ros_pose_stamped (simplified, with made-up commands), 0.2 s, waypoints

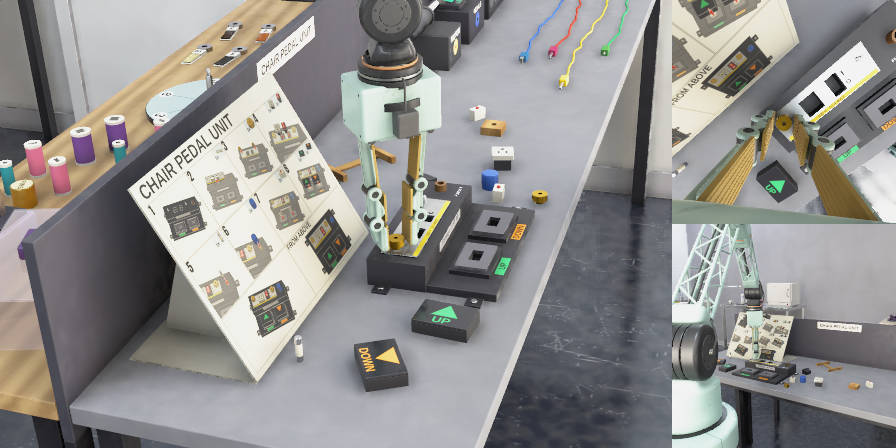R 739 320 80, 0 0 -100, -76 -65 0, 32. Camera 274 1689 864, 33 -82 -47, -94 -35 -6
pose: {position: {x: 0.7394, y: 0.3198, z: 0.0800}, orientation: {x: -0.909, y: 0.416, z: 0.000, w: 0.001}}
gripper: {position: 0.0323}

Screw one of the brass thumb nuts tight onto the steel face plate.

pose: {position: {x: 0.7394, y: 0.3199, z: 0.0800}, orientation: {x: -0.967, y: 0.256, z: 0.000, w: 0.001}}
